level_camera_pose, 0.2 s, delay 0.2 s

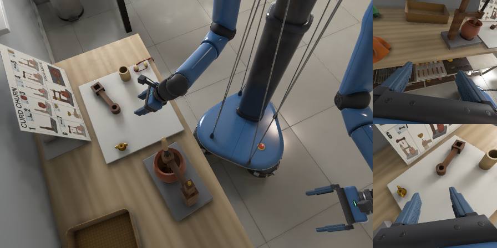R -196 916 530, -69 72 8, 11 -1 99, 62. L 373 841 116, -82 57 -8, -9 1 100, 94. Base. Camera 1054, -1 90 44, 100 2 0
R451729382431572508511499599062 L593710279418557492491501600094 B500500500

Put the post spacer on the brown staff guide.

R449731384430571511515500599065
